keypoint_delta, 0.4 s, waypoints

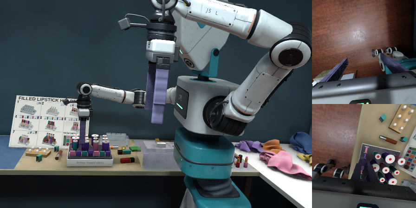R -320 482 1436, 1 100 -1, -29 1 96, 17. L 8 149 706, 0 100 0, -14 0 99, 128. Base. Camera 1390, 2 18 98, 100 -9 0

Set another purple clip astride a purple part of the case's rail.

R488511500489501516502500484 L500500500501500500501500500
